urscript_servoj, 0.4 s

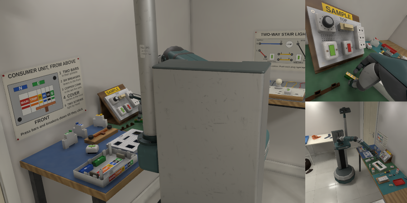R joints -49 74 54 10 30, 542 609 26, -14 30 -94, 90 43 0, 12, tips 15 28 124, 15 66 125, 6 44 74. Torso joints 689. Base. Camera -680 -190 586, 82 48 -31, 48 -87 -6
servoj([-0.8620, 1.2963, 0.9429, 0.1819, 0.5264])
rq_move(223)
set_thumb([0.015, 0.028, 0.124])
set_index([0.015, 0.066, 0.125])
set_middle([0.006, 0.044, 0.074])
set_torso([0.689])
set_base([0.000, 0.000, 0.0000])

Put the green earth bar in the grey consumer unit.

servoj([-0.8611, 1.3020, 0.9410, 0.1778, 0.5261])
rq_move(249)
set_thumb([0.015, 0.036, 0.124])
set_index([0.015, 0.061, 0.125])
set_middle([0.006, 0.043, 0.075])
set_base([0.000, 0.000, 0.0002])
